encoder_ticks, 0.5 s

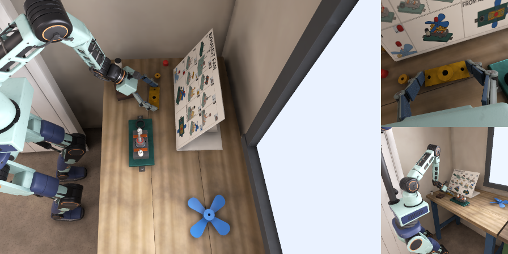R joints -8 49 21 122 45 -45 153, 569 165 19, 70 -5 -71, -8 -100 0, 115. Torso joints 356. Base. Camera 568 -545 1058, 12 46 -88, 99 -11 8
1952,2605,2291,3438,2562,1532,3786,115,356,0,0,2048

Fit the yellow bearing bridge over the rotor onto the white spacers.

2033,2452,2288,3515,2574,1662,3730,101,356,0,0,2048
